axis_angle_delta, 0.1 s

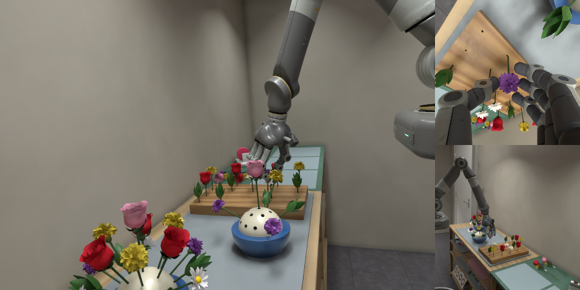R 519 -128 164, 23 -13 -96, 70 72 7, 32, tips 0 -26 175, 30 19 177, 0 29 179, -30 20 176. Base. Camera 321 837 426, 35 -92 -16, -94 -34 -9

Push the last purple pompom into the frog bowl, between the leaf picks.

position: -1.0 -0.2 1.6; rotation: 0.83 -0.48 0.26 3.8; gripper: 1.7; thumb: 0.0 0.8 -0.2; index: 0.0 0.0 0.0; middle: 0.0 -1.2 -0.3; ring: 0.0 0.0 0.0
base: 0.0 0.0 0.0
